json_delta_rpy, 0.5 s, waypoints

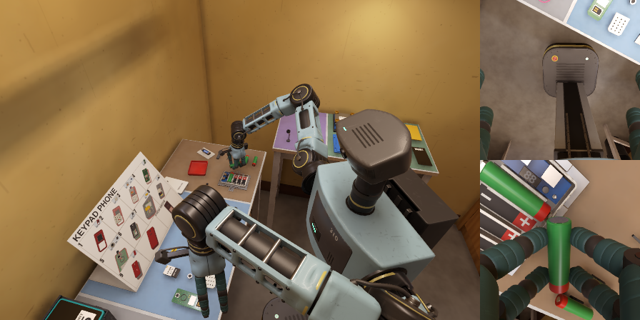R 253 -609 67, 4 -15 -99, 25 -96 15, 13, tips 19 -15 131, 19 14 131, -19 14 131, -19 -16 131. L 440 85 394, 0 0 -100, 0 -100 0, 112, tips 19 66 131, 19 -66 131, -19 -66 131, -19 66 131. Base. Camera 432 364 965, -15 -73 -66, -98 20 0

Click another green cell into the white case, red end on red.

{"right": {"position": {"x": 13.1, "y": 46.0, "z": -18.3}, "rotation": {"roll": -3.0, "pitch": -0.9, "yaw": 48.0}, "grip": 0.01, "thumb": {"thumb_x": 0.0, "thumb_y": 9.2, "thumb_z": -3.3}, "index": {"index_x": 0.0, "index_y": -13.7, "index_z": -5.5}, "middle": {"middle_x": 0.0, "middle_y": -12.8, "middle_z": -5.3}, "ring": {"ring_x": 0.0, "ring_y": 12.8, "ring_z": -4.8}}, "left": {"position": {"x": 0.4, "y": 0.0, "z": -0.2}, "rotation": {"roll": -0.1, "pitch": -0.1, "yaw": 0.0}}, "base": {"forward": -0.3, "left": -0.2, "turn_left": 0.0}}
